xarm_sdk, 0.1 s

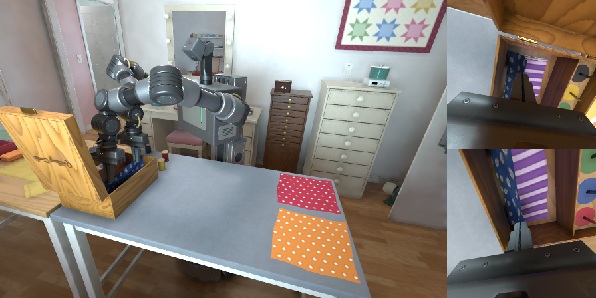R 463 50 121, 3 2 -100, 58 -81 0, 2. L 603 150 121, 14 9 -99, 58 -82 0, 2. Base. Camera 735 957 590, -59 -69 -42, -77 64 3
right.set_servo_cartesian([462.7, 49.6, 120.6, 180.0, -1.8, 35.6])
right.set_gripper_position(15)
left.set_servo_cartesian([602.6, 150.0, 121.2, 179.7, -9.7, 35.4])
left.set_gripper_position(15)
base.move(0.0, 0.0, 0.0)

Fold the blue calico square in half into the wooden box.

right.set_servo_cartesian([468.8, 40.7, 112.4, 179.9, -1.9, 35.5])
right.set_gripper_position(0)
left.set_servo_cartesian([608.8, 141.0, 112.0, 179.7, -9.7, 35.4])
left.set_gripper_position(2)
